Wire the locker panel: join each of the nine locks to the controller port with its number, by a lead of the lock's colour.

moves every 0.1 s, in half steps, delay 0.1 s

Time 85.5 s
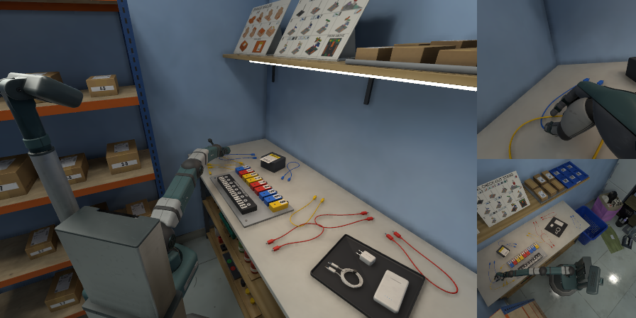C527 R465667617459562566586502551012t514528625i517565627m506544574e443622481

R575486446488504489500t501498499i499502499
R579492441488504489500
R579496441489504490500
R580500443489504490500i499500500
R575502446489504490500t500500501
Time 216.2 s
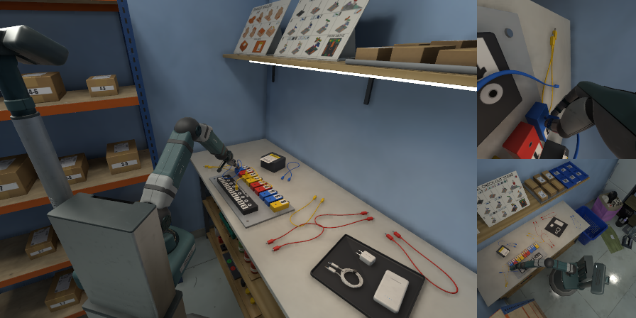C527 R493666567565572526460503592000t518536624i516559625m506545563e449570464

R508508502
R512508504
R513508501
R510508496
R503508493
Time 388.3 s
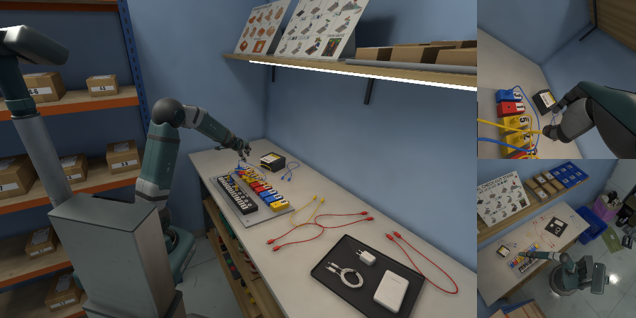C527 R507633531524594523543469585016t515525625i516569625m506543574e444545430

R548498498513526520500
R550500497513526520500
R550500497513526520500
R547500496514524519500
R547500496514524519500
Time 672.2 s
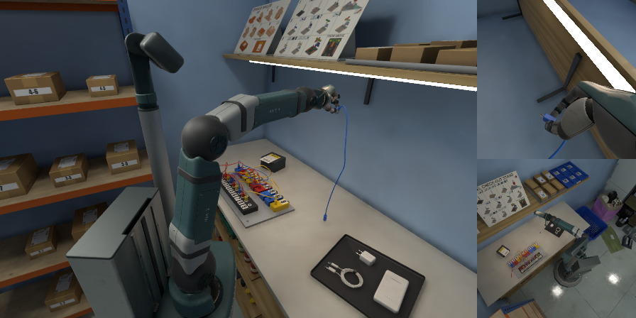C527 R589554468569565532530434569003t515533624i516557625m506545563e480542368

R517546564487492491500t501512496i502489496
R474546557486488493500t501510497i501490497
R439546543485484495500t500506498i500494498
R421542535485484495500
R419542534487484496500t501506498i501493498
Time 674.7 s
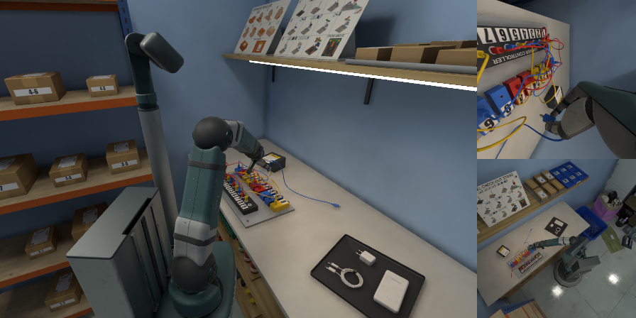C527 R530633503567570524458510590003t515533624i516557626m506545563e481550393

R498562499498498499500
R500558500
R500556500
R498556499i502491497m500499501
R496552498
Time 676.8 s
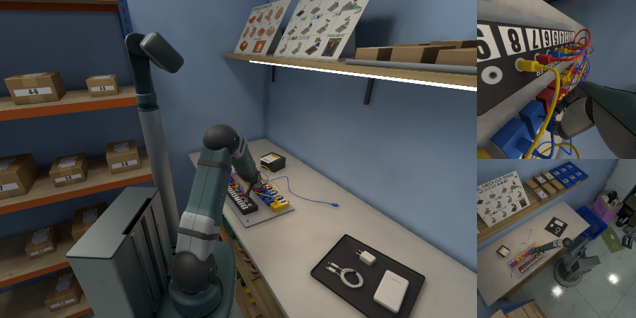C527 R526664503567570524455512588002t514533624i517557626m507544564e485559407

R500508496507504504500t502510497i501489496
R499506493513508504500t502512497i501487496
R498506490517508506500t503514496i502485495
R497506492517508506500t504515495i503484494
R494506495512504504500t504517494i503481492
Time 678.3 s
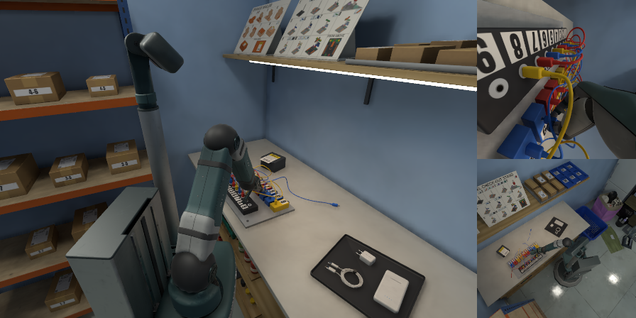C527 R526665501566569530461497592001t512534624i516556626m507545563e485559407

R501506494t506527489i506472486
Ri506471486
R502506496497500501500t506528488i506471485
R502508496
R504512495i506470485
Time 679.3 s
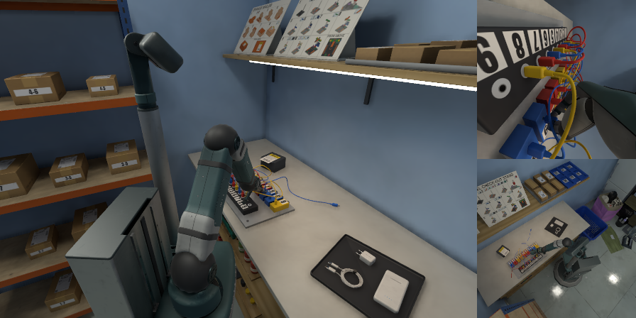C527 R526666501566569530462497592000t511536623i516556626m507545563e486560407

R505524494
hold
hold
hold
R504520493
R503522490
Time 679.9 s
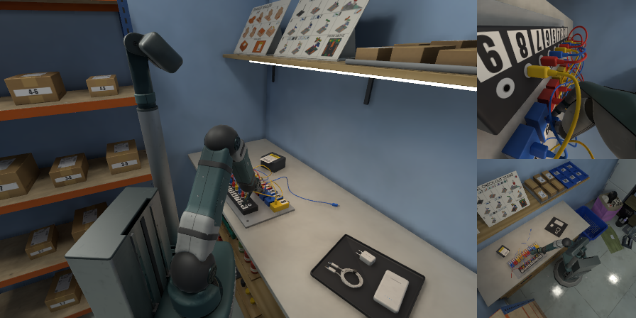C527 R526666501566569530462496592000t509537623i516557626m507545563e486560408

hold
hold
hold
R504508497t508525490
R501504498t507518494i504477490m500500502
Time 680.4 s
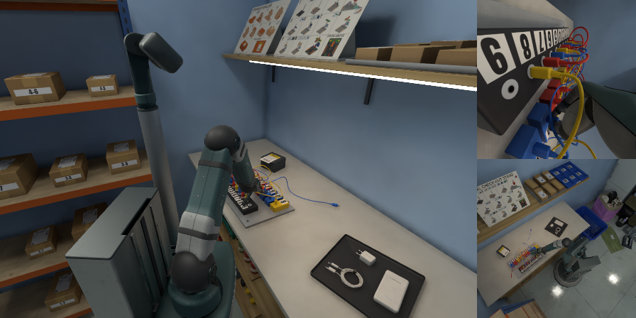C527 R526667500566569530462496592000t510537623i516558626m507545563e486560408

R501502498t505503499i501494496m500497505
R501500498t505493501i499507499m500499507
R501502498498500499500t504491501i498508499m500498508
R501500498t503491501i498508499m500498504
R497492496t502493501i499505500m500499503
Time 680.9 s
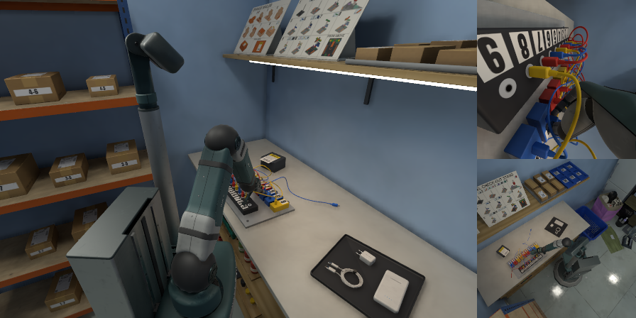C527 R526667501566570529462498592006t514531624i516562625m507543570e486560407

R494484495500498500500i500501500m500501502
R486472493m500501501
R480458490500498500500m500501501
R477444489500496500500t501500500
R477436489t500501500
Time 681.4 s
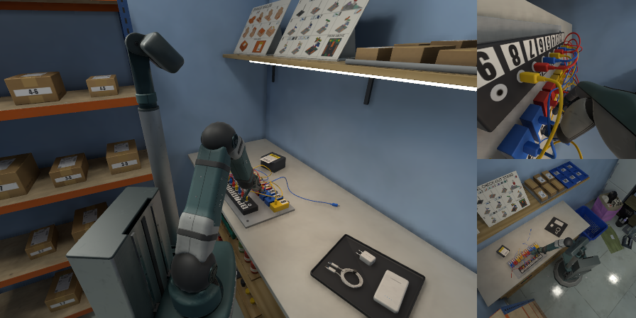C527 R523661499565570530460498592015t516525625i515566625m507543573e483556403

R480438490500498500500t499502500
R486446493500498500500t499503500
R491460496
R495476497
R496490498
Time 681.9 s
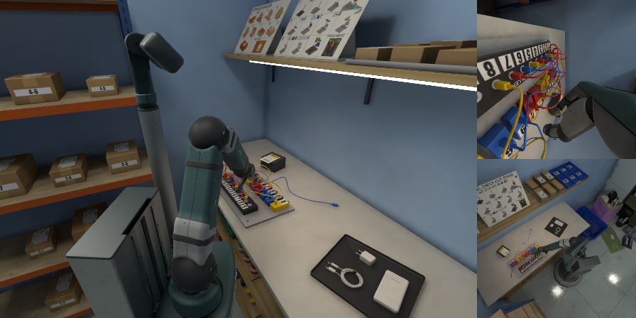C527 R518647497565569532458498591013t516527625i515566625m507543574e479549392

R498496499500500500500
hold
hold
R506490501t500497500i500503500
R516478499499504502500
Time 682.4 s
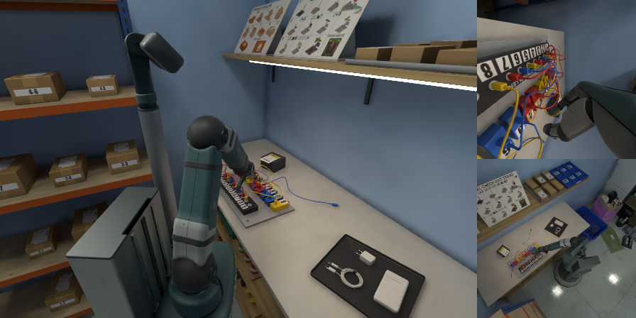C527 R518644497564570532458498591012t516528625i515566625m507543574e478548391

R535462497497508505500
R555452496497514505500
R579454494496518507500
R596464491496522509500
R607480490497524510500
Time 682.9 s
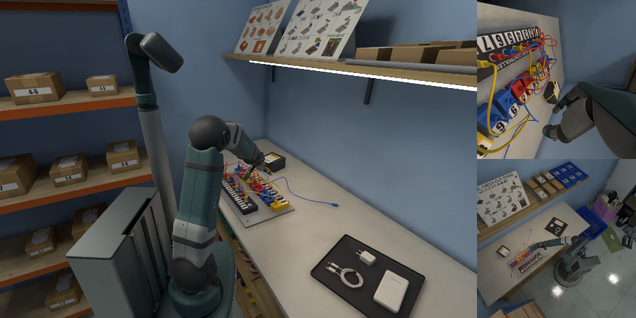C527 R532634496564574522469498595016t515525625i515569625m507543574e480547388

R612490490498524508500
R613498489497524510500
R613502489497524510500
R614506489498522508500
R613508489499522506500
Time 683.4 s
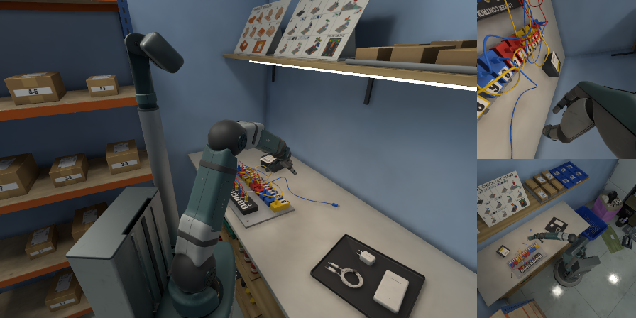C527 R562633493560580506492499600016t515525625i515569625m507543574e490552393

R613512489498522508500
R611514488498522508500
R611518488501520507500
R608522489501520507500
R599530489499518506500
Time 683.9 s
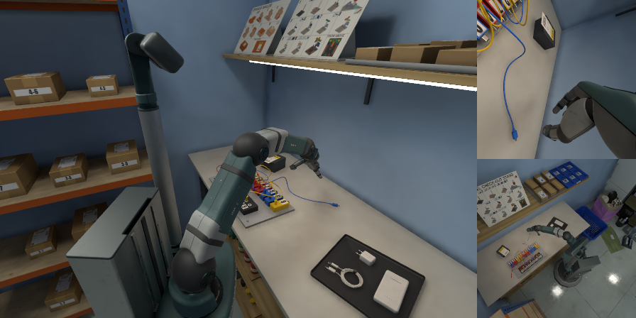C527 R591637490553585494512500599016t515525625i515569625m507543574e505563400

R589542490499514506500
R571554492500512504500
R552564494500510504500
R535568497501506503500
R524568496502504501500
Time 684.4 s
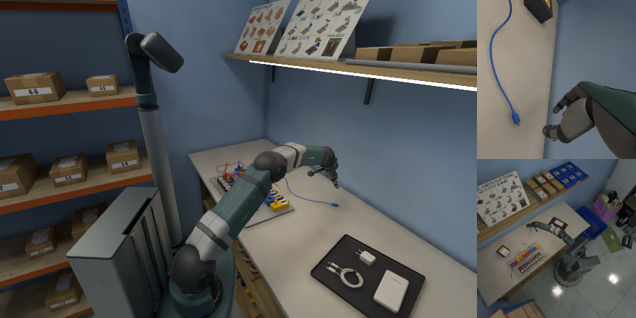C527 R610649488546588487523502597016t515525625i515569625m507543574e520581406

R515566496502504501500
R510562498
R506550501499502502500
R504532500
R501516498
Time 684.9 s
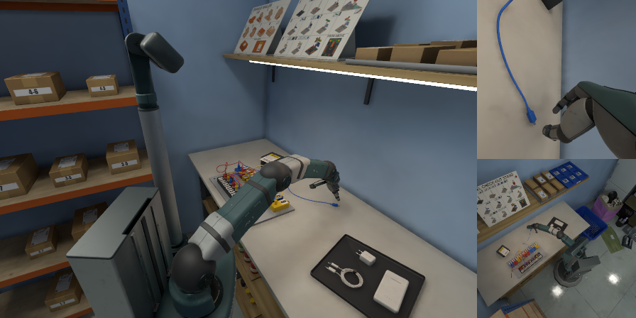C527 R614667487544589486526503596016t515525625i515569625m507543574e524591409

hold
hold
hold
R495508502
R492518503
R489532504501498498500
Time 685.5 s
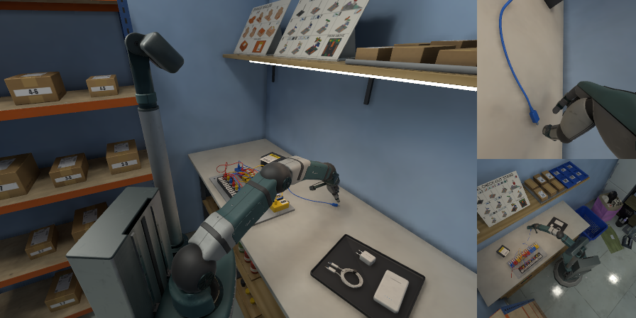C527 R614669487544589486526502596016t515525625i515569625m507543574e525592409

R487540503
R493536501
R497526501
R500512500
hold
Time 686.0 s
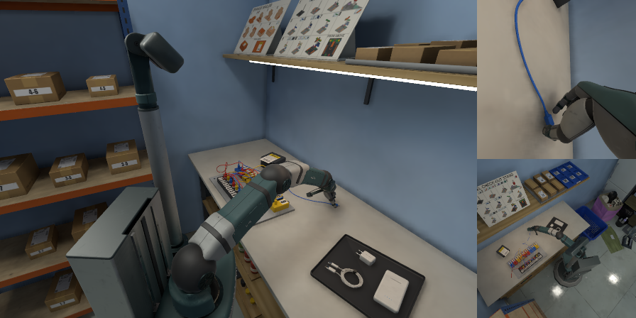C527 R612678488545588487525502597016t515525625i515569625m507543574e525594410

hold
R500500500
Rt500506500i500496500
hold
Rt500506500
Rt500505500i500496500
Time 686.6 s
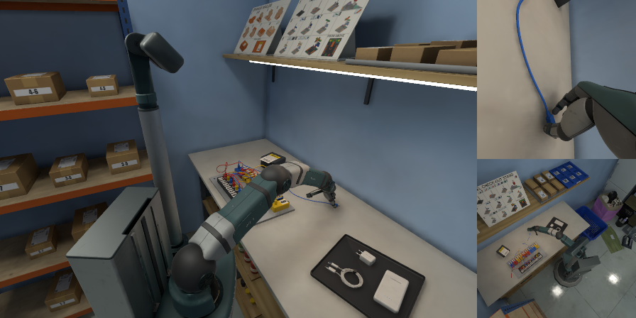C527 R612678488545588487525502597011t516529625i516566625m507543574e525595411

Rt500505500i500496500
Rt500505500i500496500
Rt499505500i500496500
Rt499505499i500496500
Rt500503499i500498499
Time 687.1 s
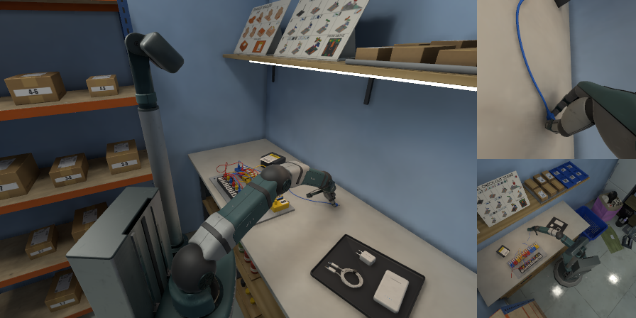C527 R612678488545588487525502597002t515535625i516562625m507543574e525595411

Rt501508497i501492497m500500498
Rt502514495i502487495m500500497
Rt502515494i502486495m500500497
Rm500500497
Rt502514495m500500497
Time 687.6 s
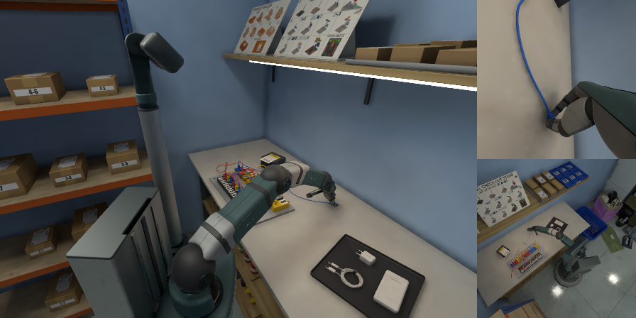C527 R612678488545588487525502597000t515538624i516560625m507544571e525595411

Rm500500497
Rm500500497
hold
R500496500m500500497
R498488499
R498474499m500500497
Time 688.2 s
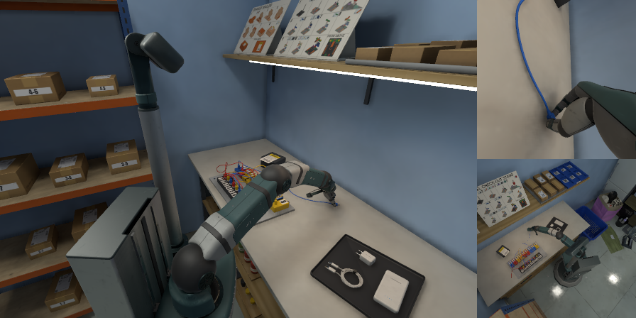C527 R612678488545588487525502597000t515538624i516560625m507544566e525595411

R496450498504504502500
R493426496506508505500
R487408494510512507500m499501499
R485396495513516509500
R483392494515516510500
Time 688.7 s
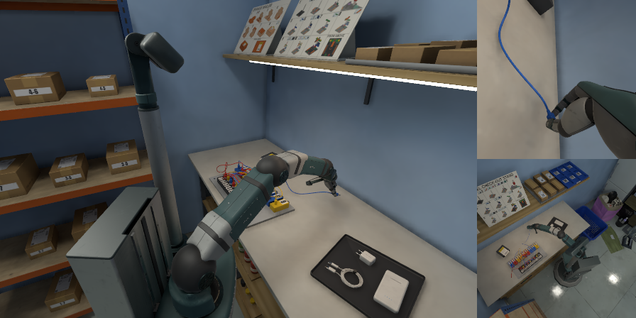C527 R610662487542590489531498595000t515538624i516560625m507544563e522585408

R481392493515516510500
R479394492515516510500
R478394494515516510500
R470396497518516509500
R461400498519514507500
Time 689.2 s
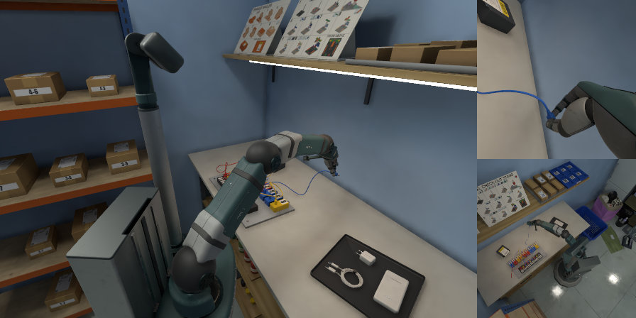C527 R604630486531595498547486587000t515538624i516560625m506545563e514570401

R449404499519512507500
R439412501522510506500
R429420503522508504500
R422426504523504503500
R417430506523502503500
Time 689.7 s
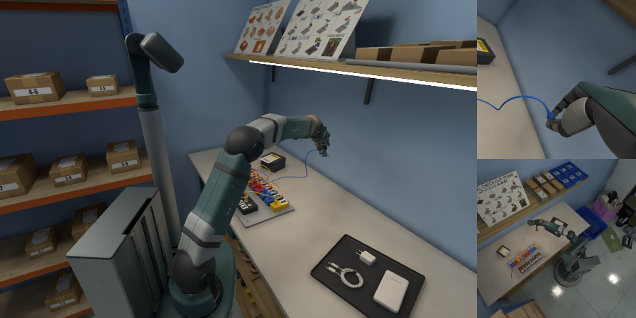C527 R587606487527595514556472578000t515538624i516560625m506545563e501556392

R417432506522502504500
R414434507523502507500
R412438506525502508500
R407454503526502511500
R400478500525502517500
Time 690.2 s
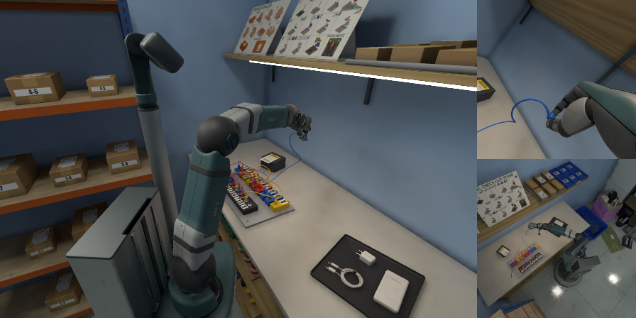C527 R564588489523590536559458569000t515538624i516560625m506545563e486546380

R402512494524504523500
R411544490521504526500
R421566488515506528500
R428578487513506529500
R429584485510506529500
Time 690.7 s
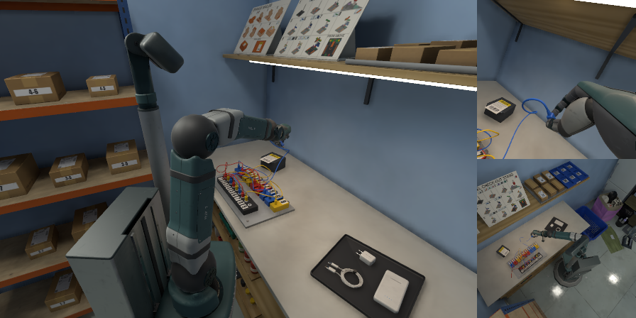C527 R540597487505585553571460557000t515538624i516560625m506545563e475541369

R431584486510506529500
R432584484508506529500
R432584484508504529500
R434582485509504527500
R438582485507504526500
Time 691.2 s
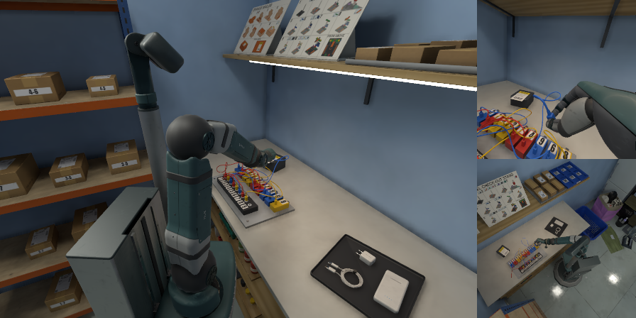C527 R521620483487578561583476550000t515538624i516560625m506545563e473541367

R448582488505504522500
R460580491504504520500
R471578495504504515500
R479572497502502510500
R486568497501502507500
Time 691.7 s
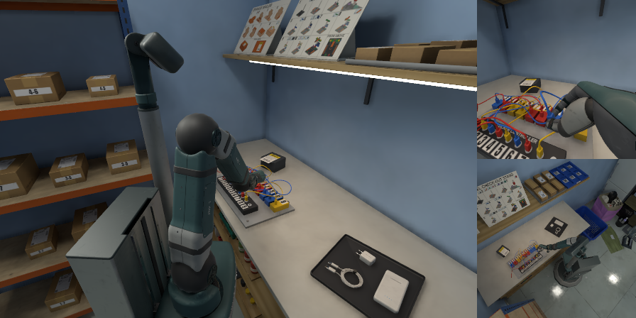C527 R509642480475572565588489546000t515538624i516560625m506545563e475543376

R492562498501502507500
R494560499502502505500
R496556498500502504500
R496544498
R498530499501500503500
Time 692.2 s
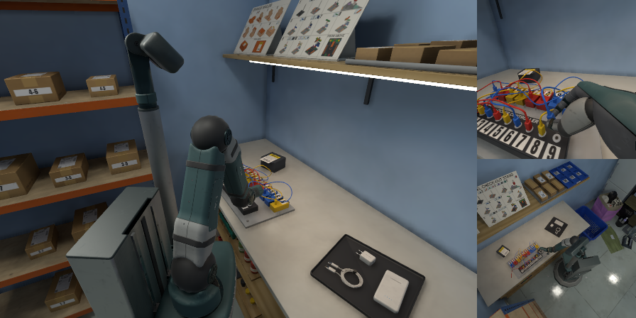C527 R507658480473570566590493544000t515538624i516560625m506545563e480548390

R498516499
hold
R501500498500500500500
hold
hold
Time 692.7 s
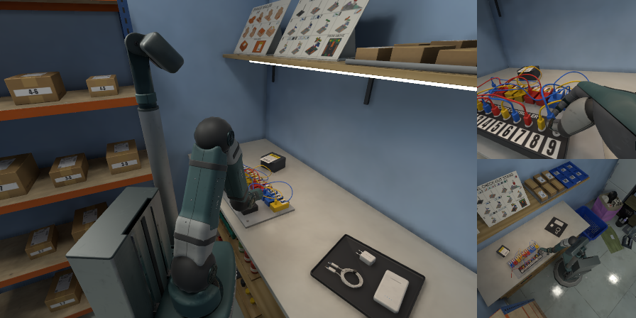C527 R507661480473569567590494544000t515538624i516560625m506545563e482550393

R500502500t502515495i503485495
R501506498
R501508498
R501510498
R501508498
R501508498
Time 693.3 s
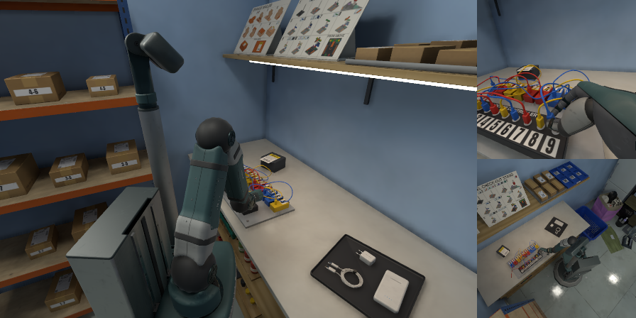C527 R507663479473569567590494543000t515538624i517560625m506545563e483551395

R501508498
R501508498500500500500
R501506498
R501508498
R500508496
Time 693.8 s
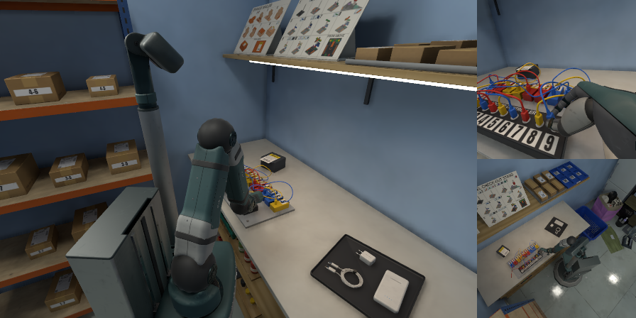C527 R507664479473569567590493543000t516538624i517560625m506545563e483552396

R501508494499502502500
R504506493
R504506493499502502500
R504506493
R506506492497502501500
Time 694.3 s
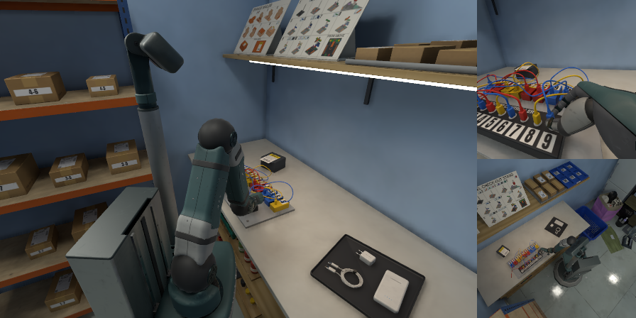C527 R508665478473569567591494542000t517538624i517560625m506545563e484552396

R504506493
R499506493
R497506496
R496506500500498500500t498515494
R496506505
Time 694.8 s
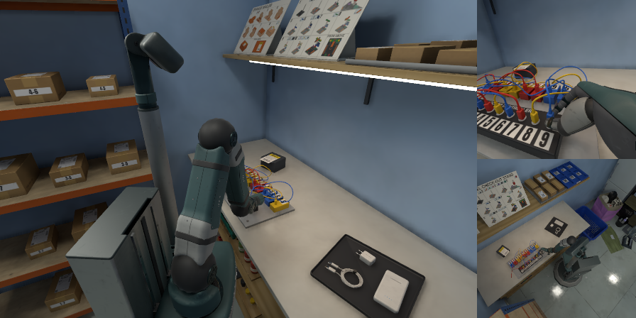C527 R508665477473569567591495541000t518538624i517560625m506545563e484552396

R499506506
hold
hold
hold
R499506497t499522491i503477490
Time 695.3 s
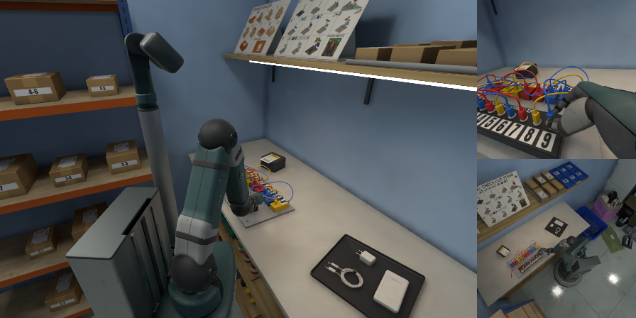C527 R508665478473569567591494542000t518538624i517560625m506545563e484552397

R498506495t500525489i504474488
hold
Ri505474488
R496508498
R496510498t500525488
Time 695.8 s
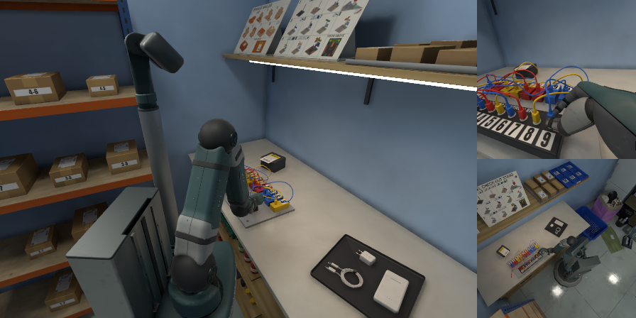C527 R508665477473569567591494542000t517539624i516560625m506545563e484552396

R497512496
R499514497
R498516499
R496518498
R496520498
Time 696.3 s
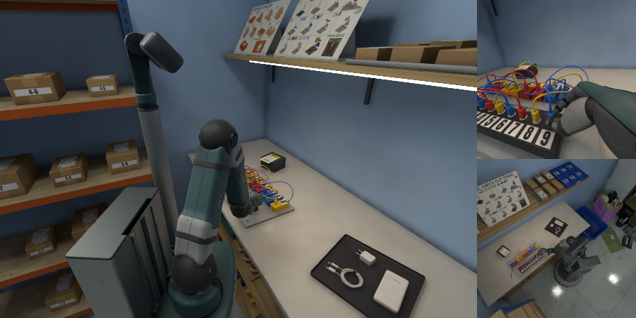C527 R508666477473568568591494542000t518539623i516560625m506545563e484553397

R496520498t498523489
Rt500524489
hold
hold
R496518500
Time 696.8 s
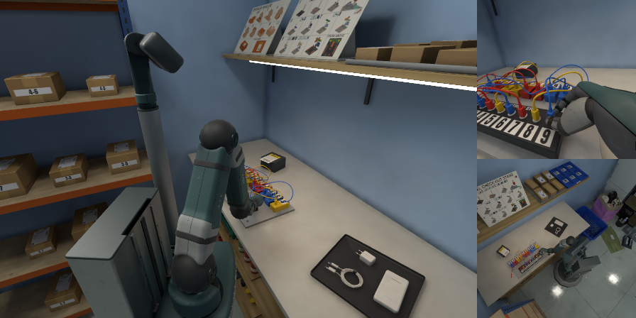C527 R508667477473568568591494542000t520540623i516561625m506545563e484553398

R495520502
hold
hold
R497508501t498518493i503479492
R497502501t499506498i501493498
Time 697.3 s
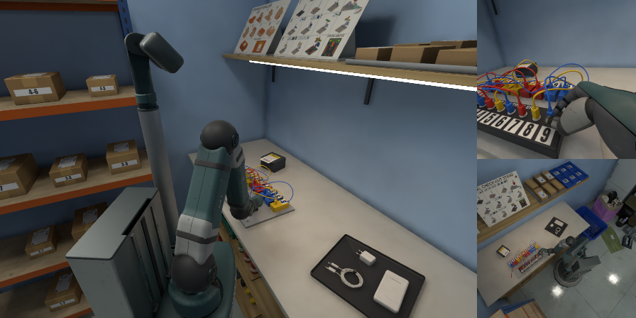C527 R507668477473568568591494542000t520541623i516562625m506545563e485554399

R500500500t500499500i500501500
Rt501497500i501503500
Rt500496500i500504500
R500498500t500497500i500503500
R500490496t500495500m500500501
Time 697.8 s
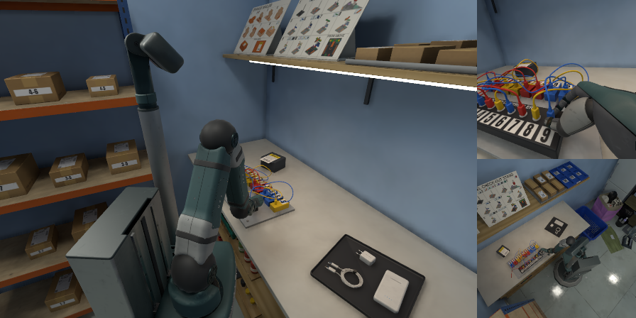C527 R507668477473569567591494542002t520538623i516564625m506545563e484553398

R503482490500502500500t498494501i500499500m500499505
R506466483t496494501m500498507
R509448478500504500500t496495501m500499507
R510432476500504500500i499500500m500500505
R510422476500504500500t498498500m500501504
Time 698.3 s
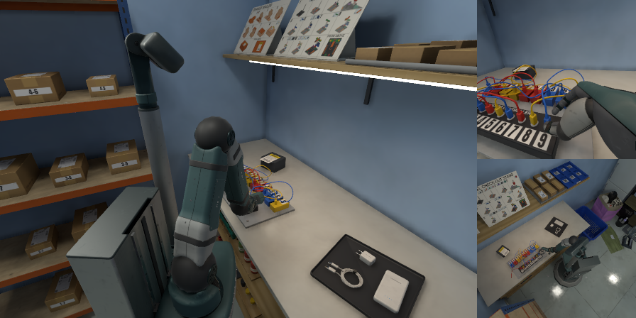C527 R509660474474569568591495540009t517530624i516566625m506543569e482548390

R507424481m500500502
R505432485500502500500m500500502
R504452491m500500502
R503470495
hold
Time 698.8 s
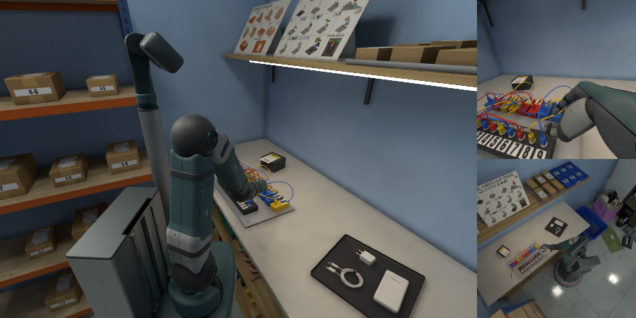C527 R510642469476569568592494538012t515528624i515566625m506543573e473541370

R500496500500500500500
hold
hold
R500490500
R502476505
R504462524497498501500
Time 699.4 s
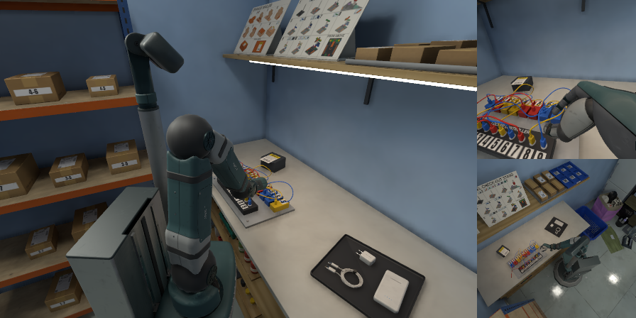C527 R511639469476569568592494538012t515528624i515566625m506543574e472541367

R507458550497496501500
R510468579497494501500
R513480600496492500500
R513488609496492500500
R513488609496494500500
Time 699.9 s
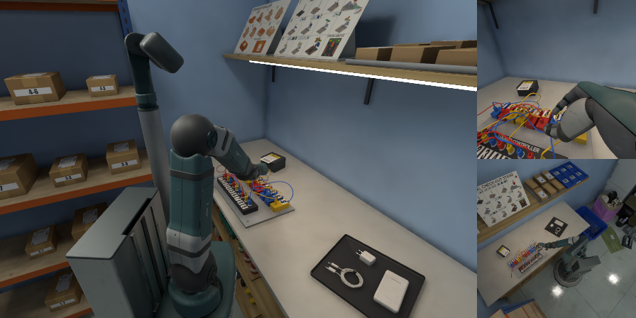C527 R512631482474571566591496541012t515528624i515566625m506543574e474542373

R514490607496494500500
R514498607496494498500
R514516603494494499500
R511536590494494499500
R507560559496496500500
